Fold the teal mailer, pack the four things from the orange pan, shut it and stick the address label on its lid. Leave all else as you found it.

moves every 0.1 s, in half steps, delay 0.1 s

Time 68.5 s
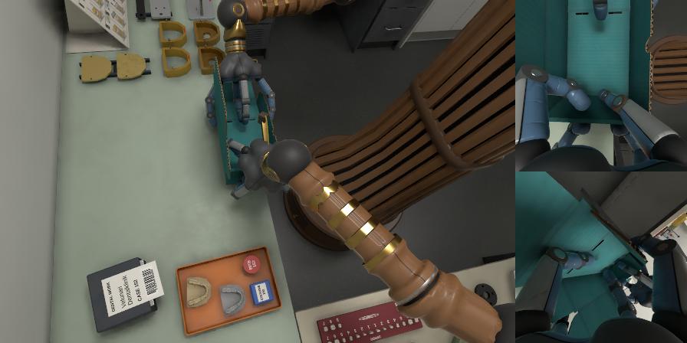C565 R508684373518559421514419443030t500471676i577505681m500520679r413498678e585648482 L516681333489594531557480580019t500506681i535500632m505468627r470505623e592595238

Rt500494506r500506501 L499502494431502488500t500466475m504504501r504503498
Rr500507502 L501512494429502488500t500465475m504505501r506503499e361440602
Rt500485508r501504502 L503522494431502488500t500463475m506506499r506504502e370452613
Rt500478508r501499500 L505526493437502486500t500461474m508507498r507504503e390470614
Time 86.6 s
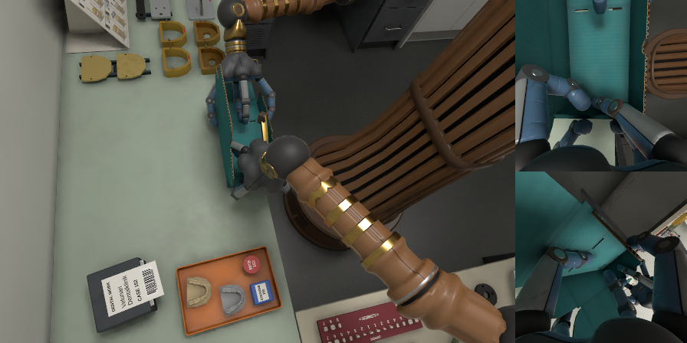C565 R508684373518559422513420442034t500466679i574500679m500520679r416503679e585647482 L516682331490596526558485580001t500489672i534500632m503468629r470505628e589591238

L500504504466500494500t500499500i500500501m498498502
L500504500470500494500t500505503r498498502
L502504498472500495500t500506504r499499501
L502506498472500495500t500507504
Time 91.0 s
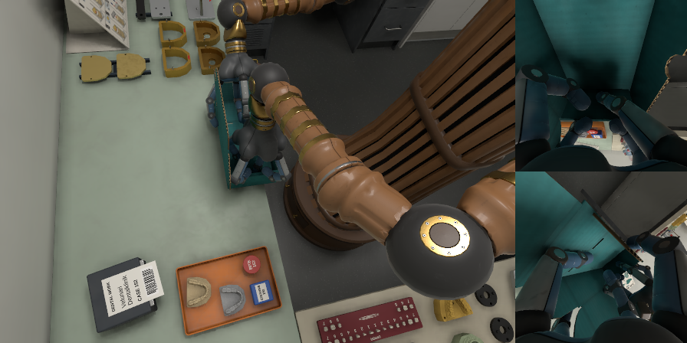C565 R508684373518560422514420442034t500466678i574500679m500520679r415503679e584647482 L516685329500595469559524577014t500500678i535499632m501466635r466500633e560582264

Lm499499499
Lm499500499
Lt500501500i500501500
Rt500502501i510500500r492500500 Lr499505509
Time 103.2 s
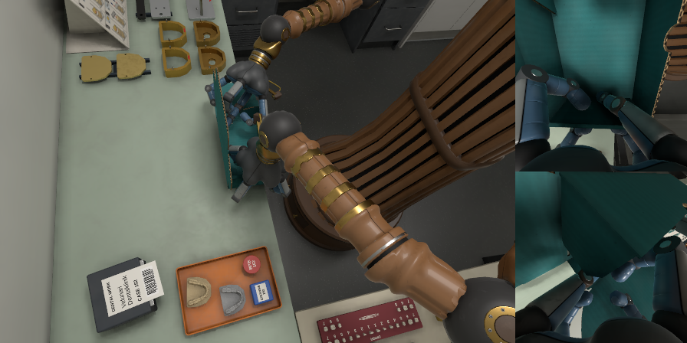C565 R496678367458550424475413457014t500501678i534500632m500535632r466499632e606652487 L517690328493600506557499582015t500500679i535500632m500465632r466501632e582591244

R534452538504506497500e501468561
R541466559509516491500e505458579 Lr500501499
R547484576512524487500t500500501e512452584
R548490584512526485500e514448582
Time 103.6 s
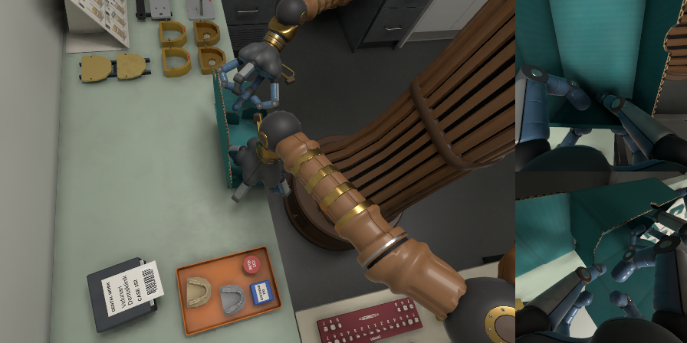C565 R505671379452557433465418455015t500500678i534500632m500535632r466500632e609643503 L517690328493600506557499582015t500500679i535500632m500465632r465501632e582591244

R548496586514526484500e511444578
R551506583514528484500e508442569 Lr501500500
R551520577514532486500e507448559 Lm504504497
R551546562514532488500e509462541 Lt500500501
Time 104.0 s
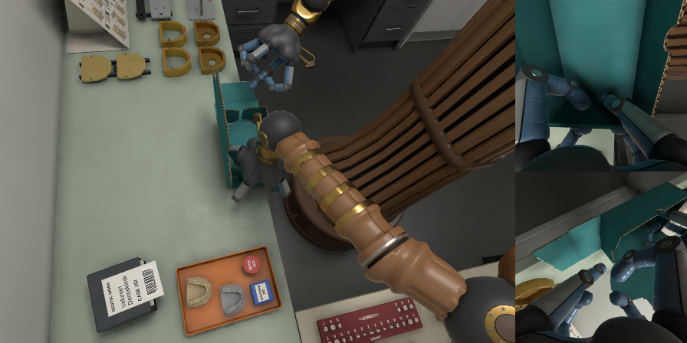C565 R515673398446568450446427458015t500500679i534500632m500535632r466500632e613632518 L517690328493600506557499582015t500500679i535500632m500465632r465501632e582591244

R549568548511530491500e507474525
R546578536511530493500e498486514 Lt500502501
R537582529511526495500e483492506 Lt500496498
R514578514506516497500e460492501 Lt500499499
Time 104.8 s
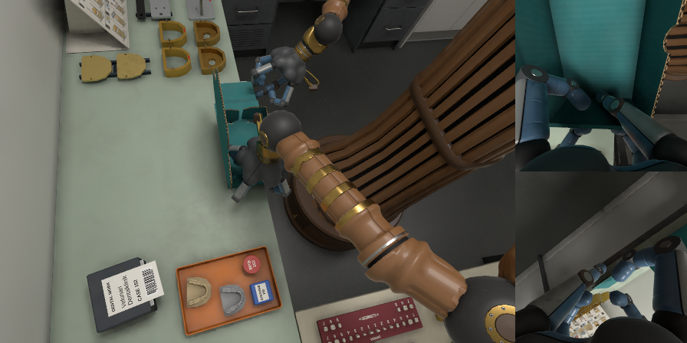C565 R518698407439574471433433468015t500500679i534500632m500535632r466500632e601626521 L517690328493600506557499582016t500500679i535500632m500465632r465500632e582591244

R476498495 Lt500501500r501500500
R490498497
hold
Lt500499500
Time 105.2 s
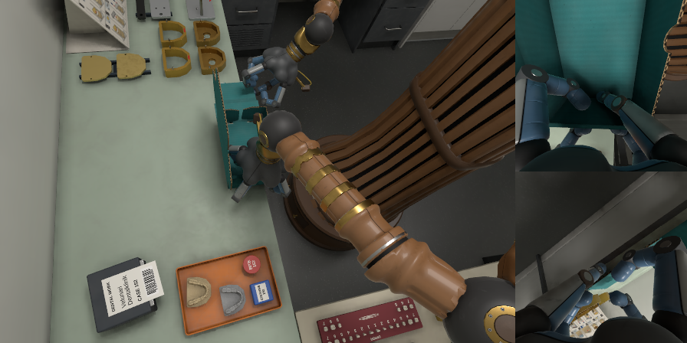C565 R514698406440574471433433468015t500500679i534500632m500535632r466500632e598626520 L517690328493600506557499582016t500501679i535500632m500465632r466500632e582591244

R502498500 Lm504505497
R500494500 Lr501500500
R498478500500496500500
R496460498500492500500
R496444498500486500500t500499500
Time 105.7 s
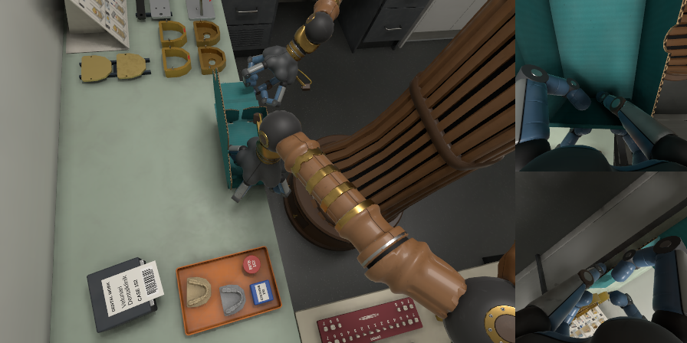C565 R514695406440574470434433466015t500500679i534500632m500535632r466500632e596623522 L517690328493600506557499582016t500500679i535500632m500465632r466500632e582591244

R501436494500482500500t500498500
R502434486500482500500t500499500
R503436478500482500500t500502499
R504440468498480500500
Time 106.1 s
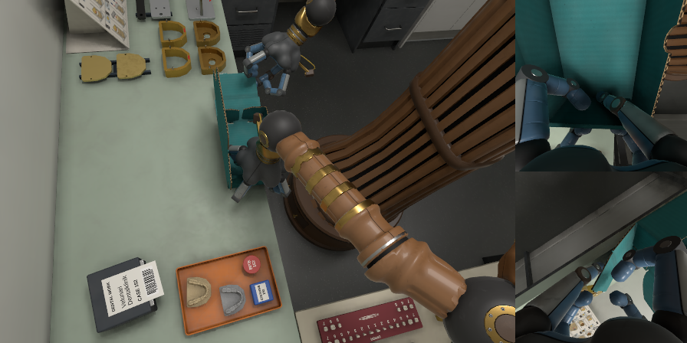C565 R514681404445574463438433458018t500497680i534500632m500535632r466500632e587612527 L517690328493600506557499582016t500500679i535500632m500465632r466500632e582591244

R504446464497486496500t500504498
R498456466492500483500e443472489
R494468469485512470500t500503498e448482482 Lt500499499
R491480475482522462500t500503498 Lr500501500
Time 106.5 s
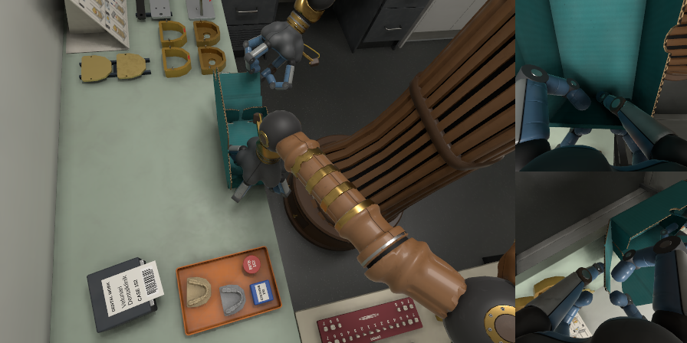C565 R514671397453577457435437458016t500499679i534500632m500535632r466500632e576606526 L517690328493600506557499582016t500500679i535500632m500465632r466500632e582591244

R488486480483528460500
R488488482483528460500
R488490480483528458500
R488492480483528458500t500502500 Lt500498499
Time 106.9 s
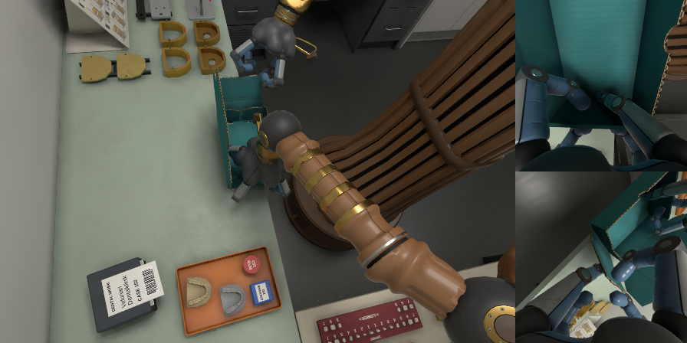C565 R512668392472584454409461485014t500501678i534500632m500535632r466500632e571609521 L517690328493600506557499582016t500501679i535500632m500465632r466500632e582591244

R488492478481528459500
R490492481483528460500t500501500e489518476 Lm504505498
R490494481483528458500e489518476
R490496481483528460500t500497501e495524475 Lt500497499
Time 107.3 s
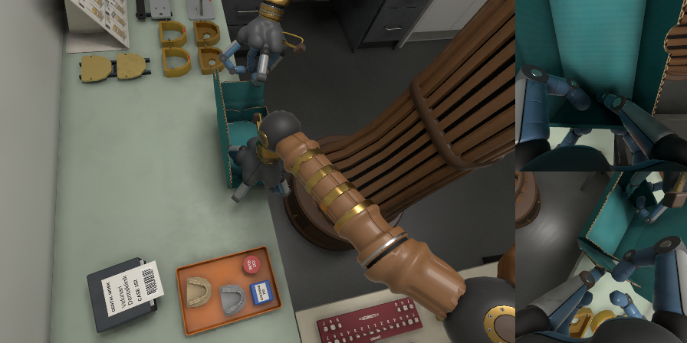C565 R510666388486584448401488506013t500502678i534500632m500535632r466500632e569613516 L517690328493600506557499582016t500501679i535500632m500465632r466500632e582591244

R490498481481528459500t500496502e499528476
R492498481481530459500t500499500e503532474
R492500481483530460500t500499500
R492502481483528460500
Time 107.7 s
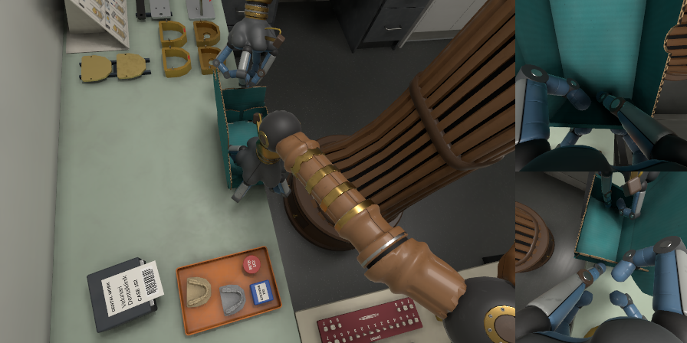C565 R508666383500578438407522528014t500501678i534500632m500535632r466500632e570620511 L517690328493600506557499582015t500500679i535500632m500465632r466500632e582591243

R495502475484524464500t500499500 L506510501498502500500
R502506464489516475500 L507510505510500503500
R509510457493508487500 L509510507521500507500e543522477
R511520457494504497500t500499501 L509508509527500509500
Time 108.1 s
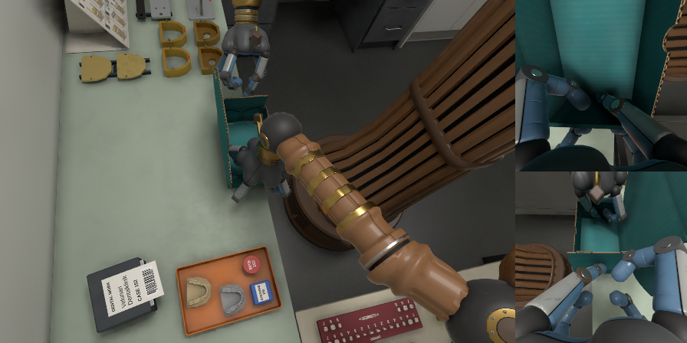C565 R508667377508571430420546538013t500502677i534500632m500535632r466500632e570626505 L517690328491599512557495582014t500498678i535500632m502465631r466501632e588593240

R510532463492500501500t500498501 L507508509529500511500r500499500
R507542473494498501500t500497502e505522476 L507508509531500512500m501503499
R506544483502496500500t500496503e490508483 L505508509531500512500m500502500
R503538494522496505500e459482487 L503510506525500511500t500504502m500501501
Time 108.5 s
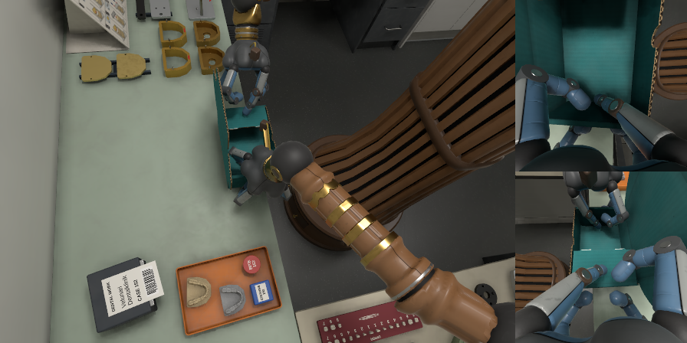C565 R509674370508568427421549536013t500502677i534500632m500535632r466500632e571630500 L518690330484593534557481580005t500493675i535500632m503469630r466500632e603601234

R502530502539498509500t500497502e433458488 L502510504517498508500
R502526504547500510500e420448478 L500510504510498503500t500507504m498498502
R500528504537500508500t500497501e437464474 Lt500510506m498498501
R498536504506500503500t500498501e497506492 Lt500511506m497497501
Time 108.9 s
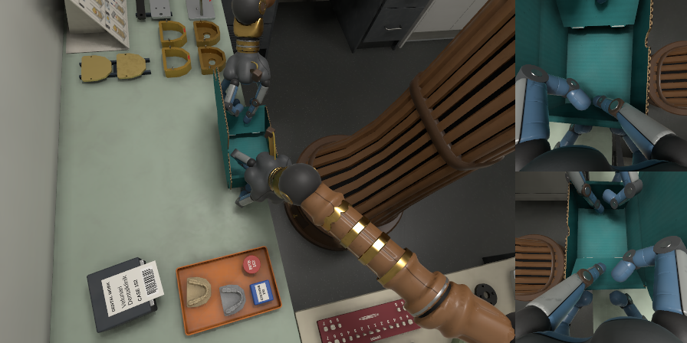C565 R509681370505585448418533546017t500498680i534500632m500535632r466500632e557621497 L518690331479588543557475578004t500492674i535500632m502468631r466500632e608604234

R500542504484500498500t500500499e538532504 Lt500512507
R502532504492500499500t500502499 Lt500513507
R502514504512500501500t500503498 Lt500513507
R500502504526500505500 Lt500515508
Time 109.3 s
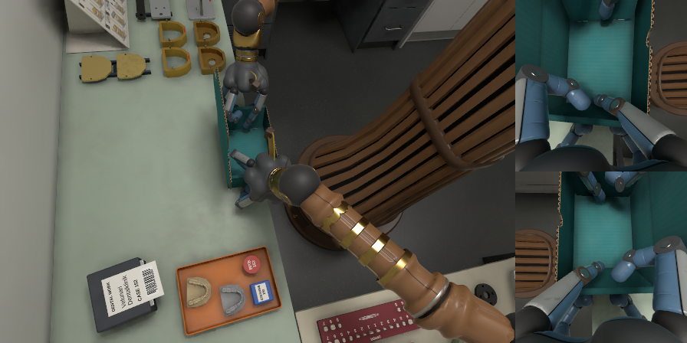C565 R509688371505586449418533546018t500497680i534500632m500535632r466500632e559624496 L517690330479588543557476578009t500494675i535500632m500466632r466500632e609604233

R500498502533500508500t500504498 Lt500516509
R502498504535500508500t500503499 Lt500516509
R502498504536500506500t500505498e436460458 Lt500516508
R502500504536500506500t500508496m502498499 Lt500517508
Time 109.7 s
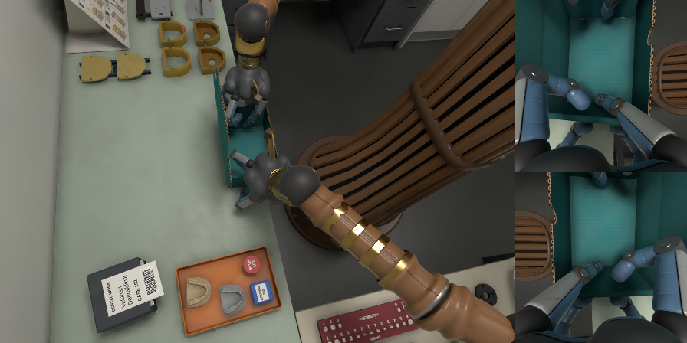C565 R509688372501595468416519552024t500492683i534500632m498536633r464501633e548617490 L517690330479588543557476578010t500496677i535500632m500466632r466500632e608603233

R502502504534500506500t500511495r503498498 Lt500517508
R502504504534500506500t500512494m504496498 L503512506
R502508504534498506500t500514493m504495497r505496497
R502514504526498505500t500515493m505495496r505496496 Lt500515507
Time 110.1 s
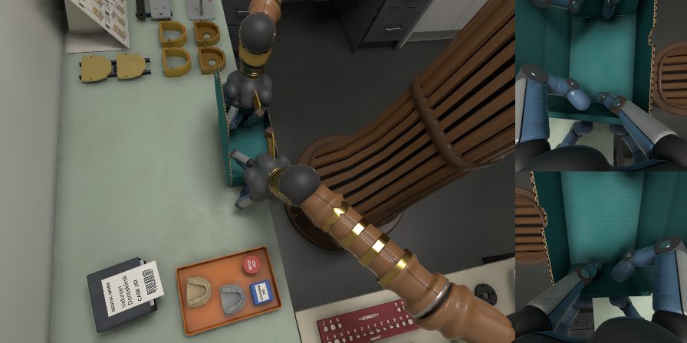C565 R508687374497599489416503555027t500491683i534500632m497538635r462502635e538611480 L517690330479588543557476578014t500500678i535500632m500466632r466500632e608603233

R502518502518500504500t500516491m505494495r506495495e474486463
Rt500518490m506494495r506495495
R502512498506498501500t500514491m505494496r506495497
Rt500512492
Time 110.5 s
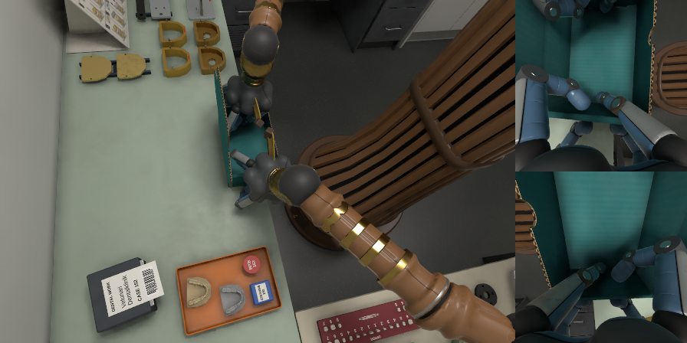C565 R508689375495600497416497555017t500499679i534500632m499536631r464501630e536610478 L517690330479588543557476578014t500500678i535500632m500466632r466500632e608603233

Rm505494499
R505504495502500500500
R506502497490500497500m505494499r505496500
R506500497480500496500m505494499
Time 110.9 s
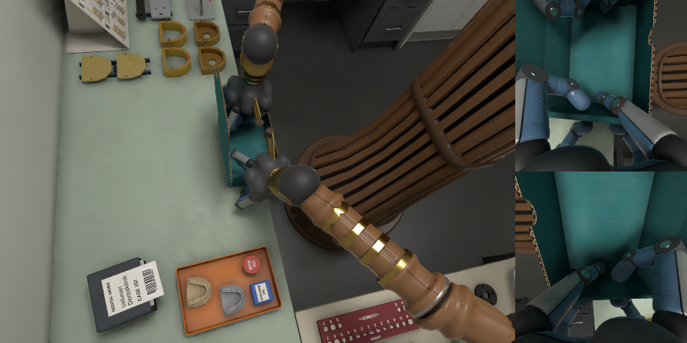C565 R508689375496600494416499555017t500499679i534500632m500535631r465500630e538611481 L517690330479588543557475578014t500500678i535500632m500466632r466500632e608603233

R506496497474500495500m504495500r504497501
R506492497468500494500t500512493
R507484495461500493500m502497501r501499502e560530553
R505474493463500494500t500508495m501498501e553524545
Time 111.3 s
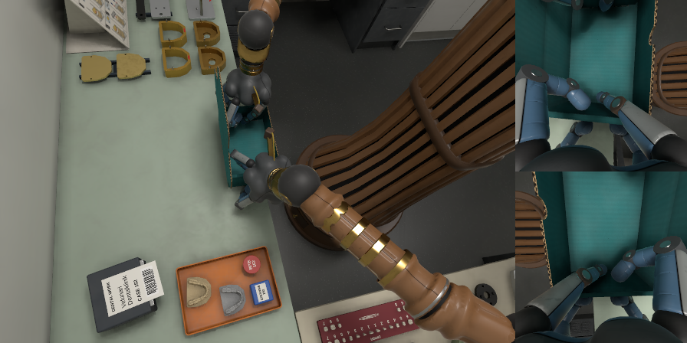C565 R509688374500596471417516553007t500505676i534500632m503532630r469498630e550617492 L517690330479588543557475578015t500500679i535500632m500466632r466500632e609603233

R503468494484500498500t500504497m501499501r500500502e512502516
R503468494510500503500t500503498r499501501
R503480494530498506500t500501499m500500501r499502500
R501494494539500507500t500501500m499500500r498502500 Lt500514507
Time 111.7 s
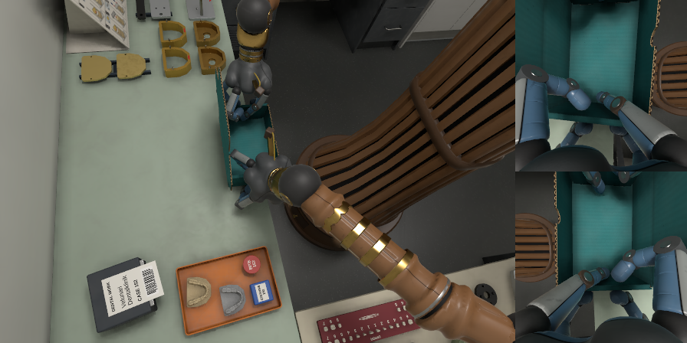C565 R509682373501594465417520552003t500509673i534500632m503532632r469498632e547615491 L517690330479588543557475578015t500500679i535500632m500466632r466500632e609603233

R500502496539500507500t500499501m499500500r497501500
R502504498537500506500t500498501r498501500e438460430
R502506498536500506500m501499500
R502506498536498506500t500498501m503499499
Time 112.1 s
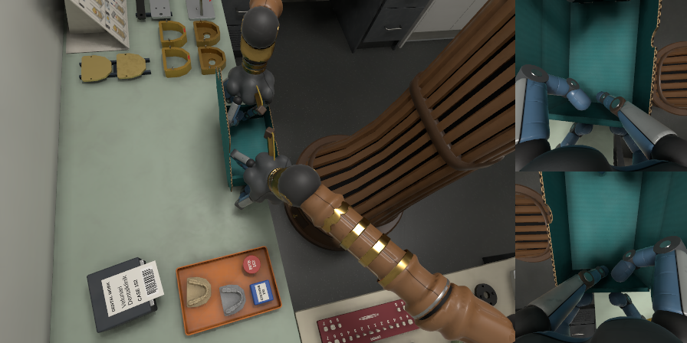C565 R509683373496600492417501555011t500505676i534500632m498535633r465501633e535607479 L517690330479588543557475578014t500500679i535500632m500466632r466500632e608603233

R504506498534498506500t500497502
R504504498532500506500t500497502m505497498r503498498
R504504498530500506500m506496497r504497497 Lt500514506
R504506498526498503500
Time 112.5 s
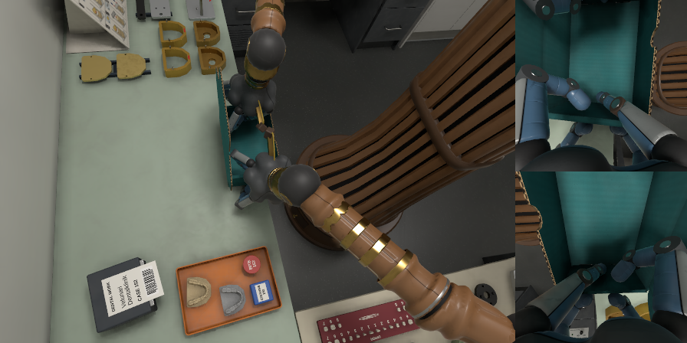C565 R509683374491599513417486554018t500500679i534500632m494537636r461503635e529603467 L517690330479588543557475578014t500500679i535500632m500466632r466500632e608603233

R504506498524498503500m508495496r505496495e477484439
R504506498524500503500m510494494r506495495 Lt500513506
R504506497m512493493 Lt500512506
R505508495m513492491 Lt500511506
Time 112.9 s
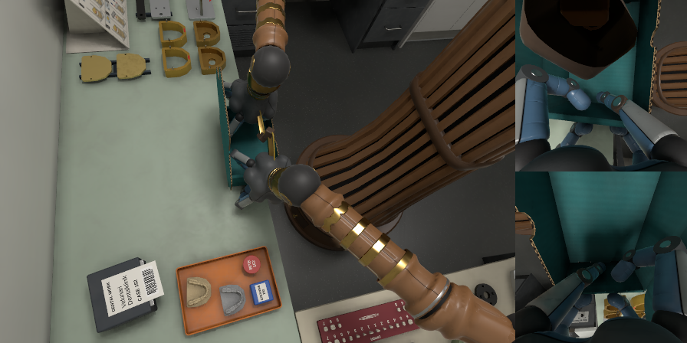C565 R508684374489596524417478552021t500498680i534500632m491539638r459504637e526601460 L517690330479588543557475578015t500500678i535500632m500466632r466500632e608603233

R507508493t500503498m514492491r509494491
R507510491m515491489r510493490
R505518491t500504498m516491489r510493489 Lt500513507
R505524493m516490487r511492490
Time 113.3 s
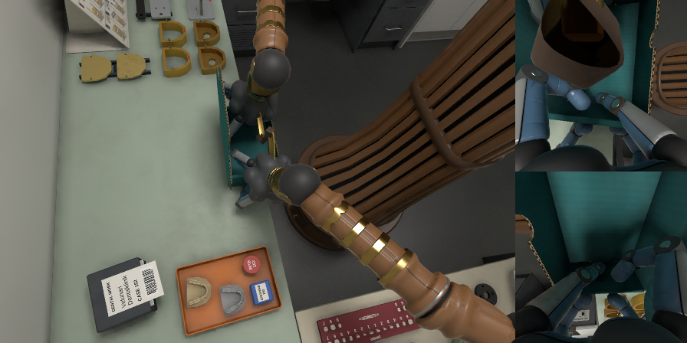C565 R509685374489597523418478552022t500498680i534500632m492539638r459504637e527602460 L518690331479588543557475578013t500498678i535500632m500466632r466500632e608603233

R505524495t500505497m517490486
R504524497t500506497m518489485r513492488 Lt500513506
Rt500506496m519489485r514491488 Lt500514506
Rt500506496m519488484r514491487
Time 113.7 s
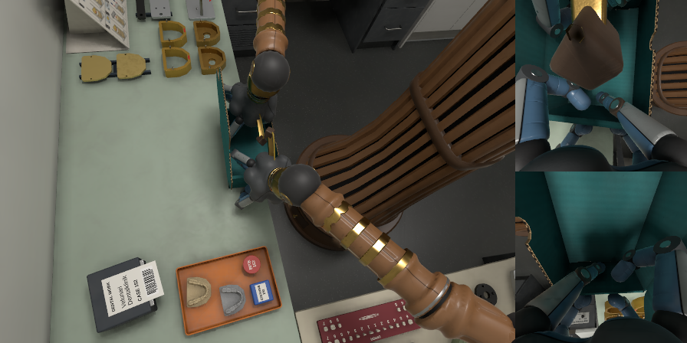C565 R509686374489597521418479553023t500498680i534500632m492540637r458504636e527603461 L517690330479588543557476578014t500499679i535500632m500466632r466500632e608603233

Rt500507496m520488483r515491486 Lt500514506
Rt500506497m520488482r516490486
R504520497512498497500m521488482r516490485 L501512506502500500500t500513506
R506520497502498496500t500507497m521487481r517490484e497502488 L503514506504500500500t500512506
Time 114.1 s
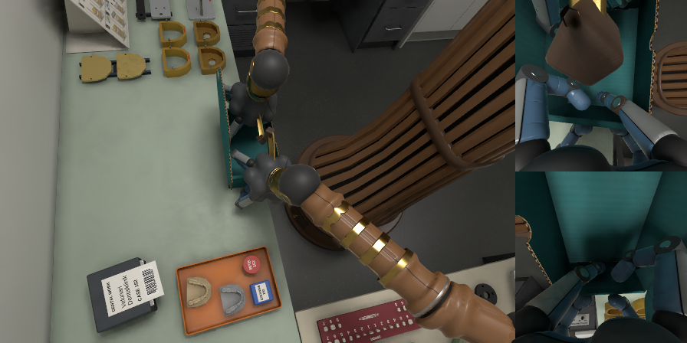C565 R509686374489597520417480553023t500498679i534500632m492540636r458504636e528604463 L517690330479588543557475578015t500500678i535500632m500466632r466500632e609604233

R506516497495500495500m521487481r517490483 L503514504506502501500t500511506
R506514499489500495500t500507497m520487480r517489483 L503514504506502501500t500511506
R508512499485500494500m518487480r517489482 L502514504504500500500t500513506
R508510499485500494500m514489482r516490483 L502514504504500500500t500513506
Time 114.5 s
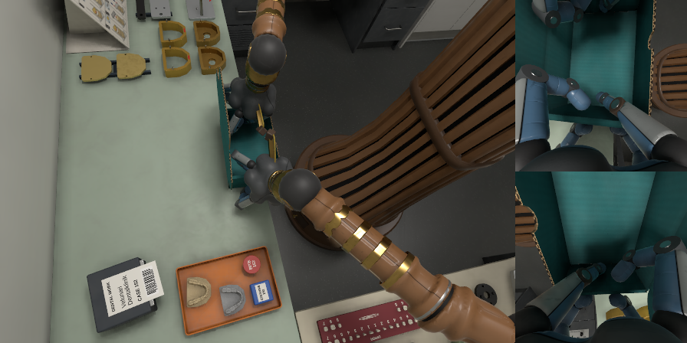C565 R509687374492600502417492555014t500498680i534500632m508531623r464501631e534608476 L517690330478586546558473577014t500500679i535500632m500466632r466500632e611605233

R508506497481502492500m502495498e524516533 L503514504506500501500
R508502497479502491500m499496502 L503514506506500501500
R506498499477500493500t500507496m498499506r502500500 L503514506504500500500
R506484497473500493500m497501507r498502506 Lt500512505
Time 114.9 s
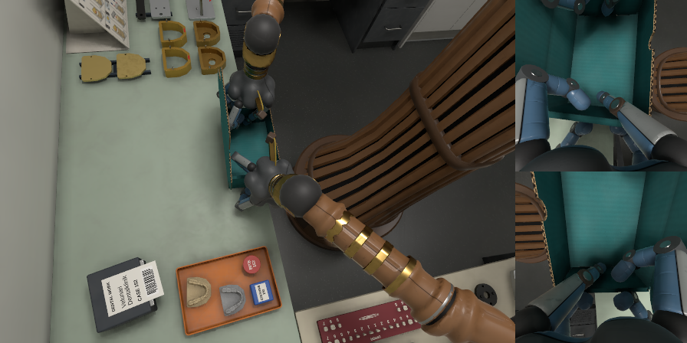C565 R510686373498598479417510555004t500502678i534500632m511526618r477493617e543613487 L517690330477584550558471576016t500501680i535500632m500466632r466500632e613606233

R504472498476500495500t500505497m497502507r496502508 Lt500512505
R500468500498500500500t500500499m497503506r493504509e490484501 Lt500511505
R500472502524500503500t500495502m494506508r492505509e448458464 Lt500510505
R500488500539500507500t500494503m494506507e428452431 Lt500509504
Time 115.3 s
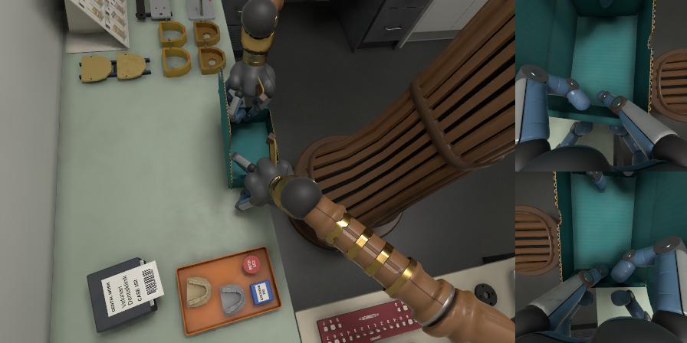C565 R511680372499596474417514555004t500505675i534500632m507529626r472497627e542611488 L517690330477584550558471576016t500501680i535500632m500466632r466500632e613606233

R500504498545500507500m494504505r495502504e428456413 Lt500511505
R500512498545500507500r497501502
R500516500541500507500 Lt500509504
R502514500536500506500 Lt500509504
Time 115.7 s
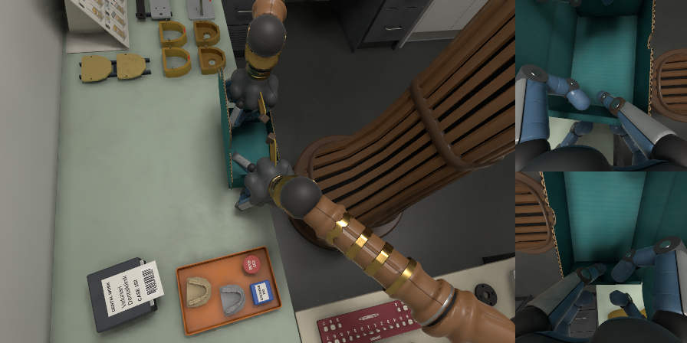C565 R510682373494600505417492555014t500500678i534500632m500534632r466500632e529603470 L517690330478584550558470576016t500501680i535500632m500466632r466500632e613606233

R502510500530500506500m500501500 Lt500510504
R502508502524500505500e481486441 Lt500509504
R500506500518500504500t500500501e485488456 Lt500508504
R500506498
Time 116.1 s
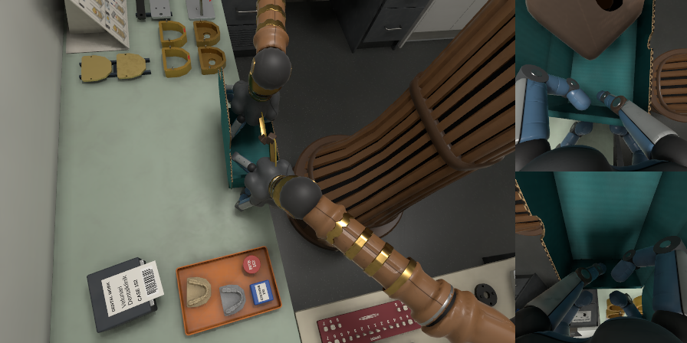C565 R510683373490596526418478552015t500500679i534500632m500534632r466500632e525600457 L517690330477584550558470576017t500502680i535500632m500466632r466500632e613606233

R502508498
R502506496 Lt500508503
R502508496t500499500 Lt500508504
R502512498t500498500 Lt500507503
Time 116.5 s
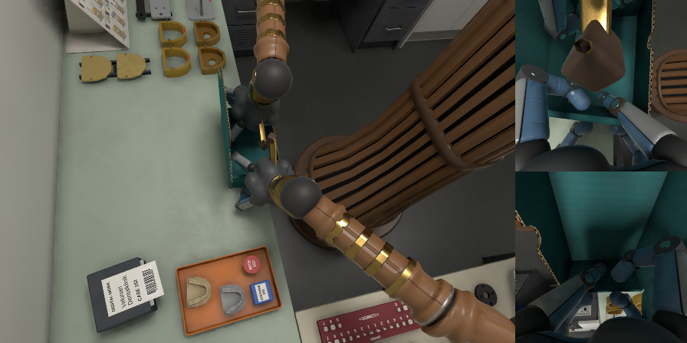C565 R511685372490595528418476552015t500500679i534500632m500535632r465500631e525601455 L518690330478584550558470576016t500501679i535500632m500466632r466500632e613606233

R502518500t500500499
R500522502
R500526502t500501500r501499502
R500526502
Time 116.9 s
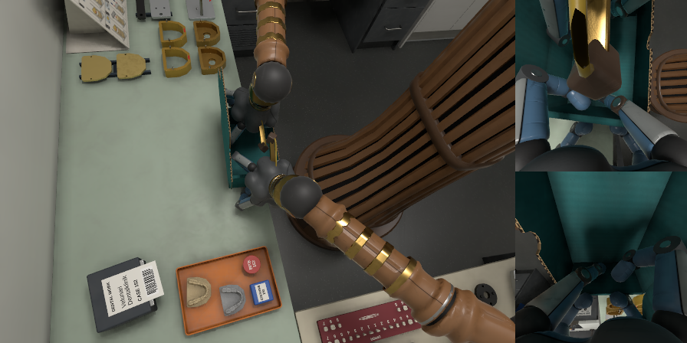C565 R511686372490595529418476552016t500500679i534500632m500535630r464501628e525602454 L518690331477584550558470576015t500501679i535500632m500466632r466500632e613606233

Rm500499502r503498503 Lt500507504
Lt500506504
Rm501498503
R500520502r504497505 L502508504t500508503
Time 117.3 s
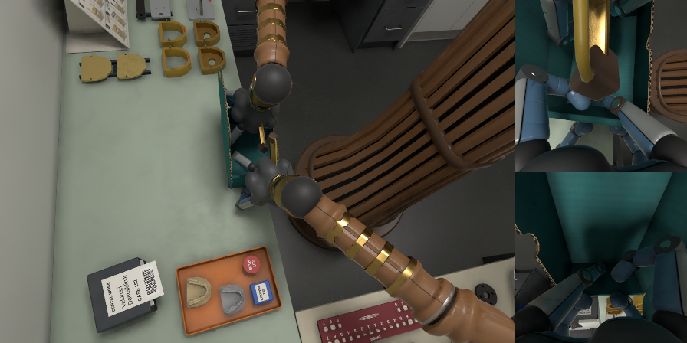C565 R511686372490595529418475552016t500500679i534500632m500535630r464501627e525602454 L518690331477584550558470576014t500500679i535500632m500466632r466500632e613606233

R500508502492500499500 L503494506492502497500t500507503
R502498502486500498500m501498504r504497506e505500529 L505474509488504497500t500507503e468468496
R502486502476500497500r504498507 L503448508490504499500t500502501e471458490
R503472504466500496500m500500502r503498507 L503428504494502499500t500496498r500501500e479456487
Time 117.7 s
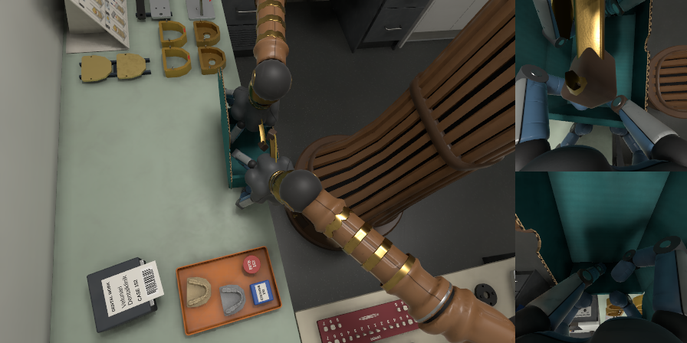C565 R510685372491597524418479553014t500500679i534500632m500533633r466499631e526601460 L518687331480587546559474576021t500506682i535500632m500466632r465499632e609601232

R509450507461502493500r502499505 L506410503496502500500t500494497e484452484
R515432512461498493500m499501499r499501500 L508406497496510502500e484444482
R518424518464490494500m500501498r498502496 L517424478489532505500e480428480
R517426528472476495500 L525444463483552506500
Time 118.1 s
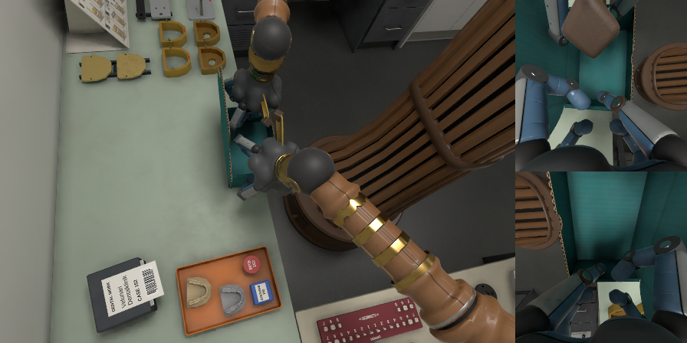C565 R513673373495600497416498555014t500500679i534500632m500533633r468499636e533602480 L520668330481588543564478573015t500501679i535500632m500466632r466500632e606588227

R515442544486454496500r498501497 L528460455481560506500
R513458558500436500500e503448557 L530470453479564506500
R513466562506430503500e496436548 L530472453477566507500
R511468564508428503500e497436544 L532470453477566507500
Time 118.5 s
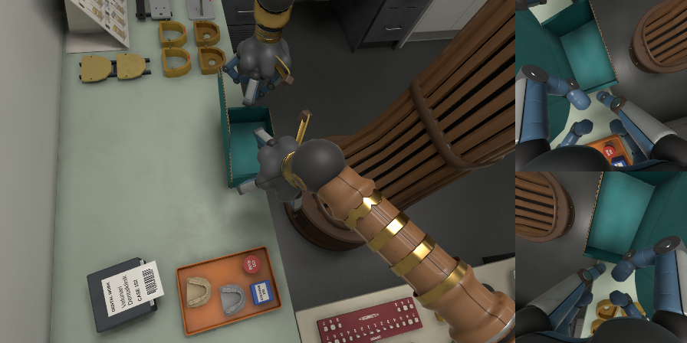C565 R516660384499599489401501513014t500500679i534500632m500534632r466500632e535592495 L527659318495594533594493534015t500501679i535500632m500466632r466500632e604572223

R513468564508428503500e501440542 L532472453477564505500
R513470564508428503500e503440539 L532472453477564505500
R513470564508428503500e506440537 L534472454477566507500
R513468564508428503500e508440535 L534472452479564508500
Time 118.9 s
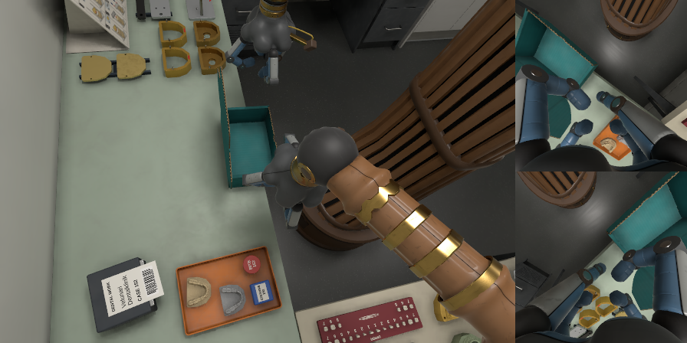C565 R518655396501600493406498465014t500500679i534500632m500534632r466500632e537579505 L533654309501598519600501492015t500501679i535500632m500466632r466500632e603558222

R513468564508430503500e512442536 L532472453479562506500
R511472556508436503500e512448532 L529474459479556506500
R509480541506452501500 L522480470483542504500
R507488527504470500500 L514488482490526503500
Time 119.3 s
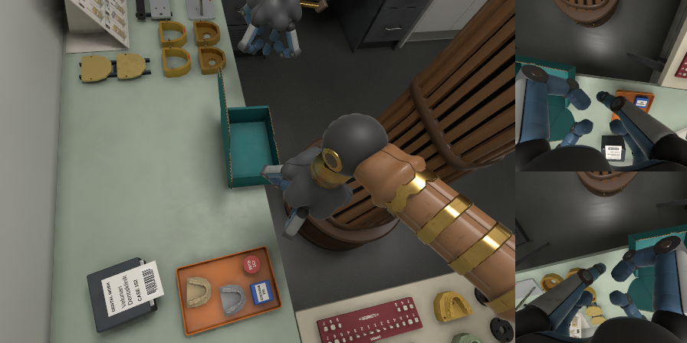C565 R520648410500600499438499422014t500500679i534500632m500534632r466500632e540568513 L540648298500600502584501446015t500501679i535500632m500466632r466500632e605547221

R503494512 L507496491
R502498502502498500500 L502500496498502500500
hold
R502500500
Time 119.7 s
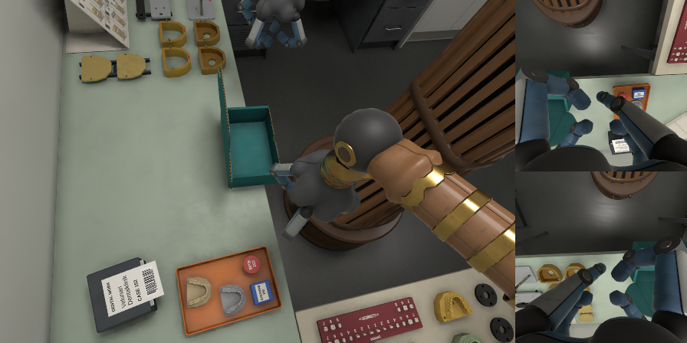C565 R521647412500600500443500418014t500500679i534500632m500534632r466500632e540566514 L540647296500600500582500442015t500501679i535500632m500466632r466500632e605545221

hold
L504498502
R504500502
hold
